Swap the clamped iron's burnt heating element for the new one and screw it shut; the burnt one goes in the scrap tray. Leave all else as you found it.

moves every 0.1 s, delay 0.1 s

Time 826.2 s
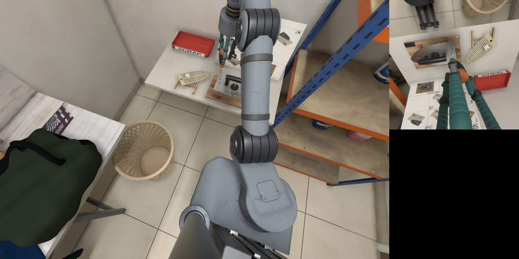C566 R536641405500600500402500481038e538567346

R502511503500528500500
R503511503500510500500
R502510501
R500509499500500500500
R499507499
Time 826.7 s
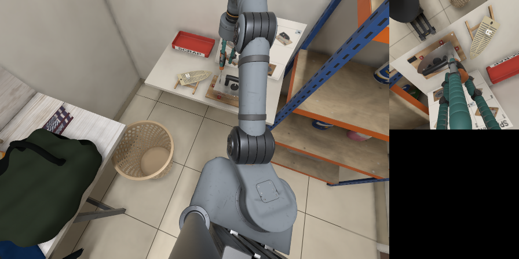C566 R537646406500600500401500514038e537570347

R499506499500496499500
R500505499500476500500
R501505500499454500500
R502505501499443501500
R502505501499441501500
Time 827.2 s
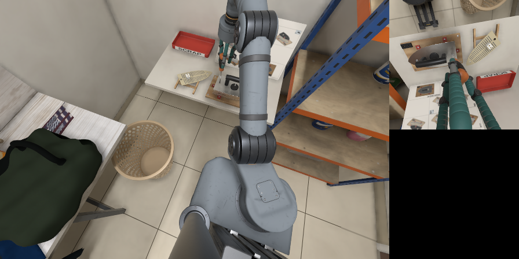C566 R537647406500600501405501469038e537569347

R502505501499441500500
R501505502500441500500
R501505502500441500500
R501505502500441500500
R500505503500441500500
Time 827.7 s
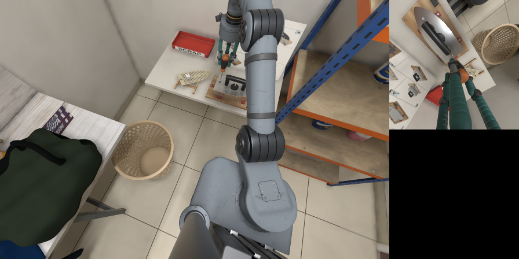C566 R537647407500600501494501400038e541569348

R500505503499441500500
R499505503500441500500
R499505502500441501500
R499505502500441501500
R498505502500441501500
